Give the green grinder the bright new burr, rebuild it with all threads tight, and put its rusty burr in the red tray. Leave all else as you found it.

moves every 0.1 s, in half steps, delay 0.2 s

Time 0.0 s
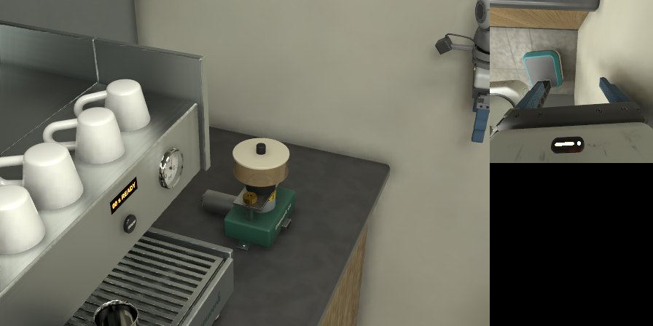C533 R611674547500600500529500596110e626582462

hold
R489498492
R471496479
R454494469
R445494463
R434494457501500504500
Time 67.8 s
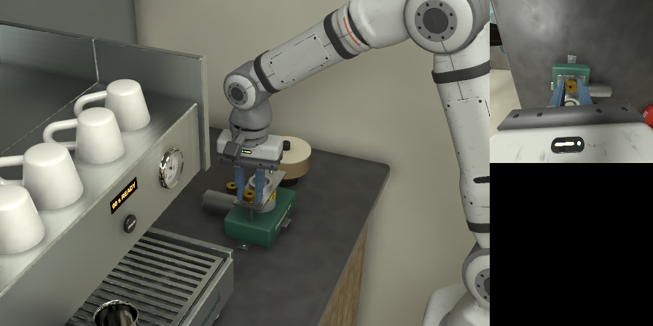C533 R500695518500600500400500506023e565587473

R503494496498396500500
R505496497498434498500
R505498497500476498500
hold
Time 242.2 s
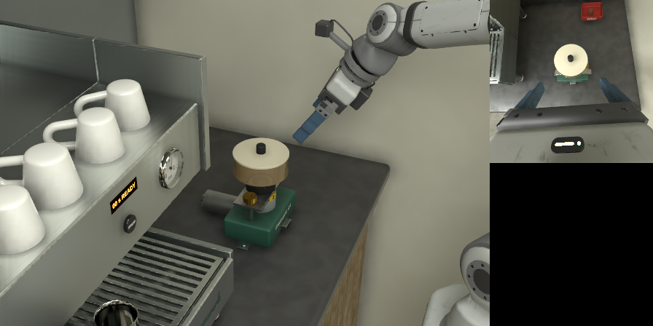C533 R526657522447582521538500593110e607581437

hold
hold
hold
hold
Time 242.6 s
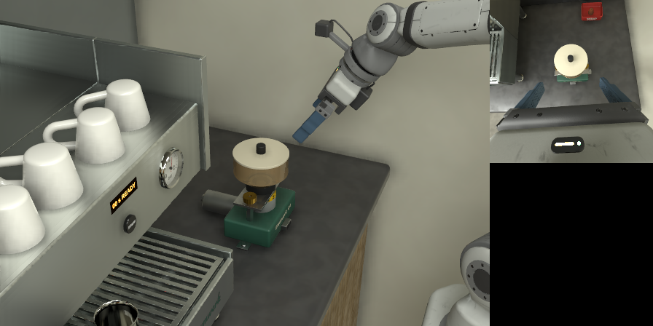C533 R526657522447582521537500593110e607581437

hold
hold
hold
hold
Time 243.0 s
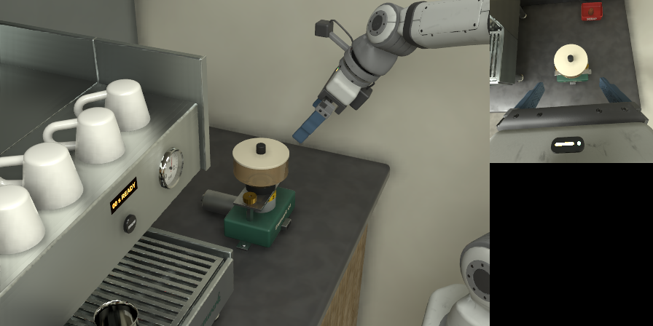C533 R526657522447582521537500593110e607581437

done
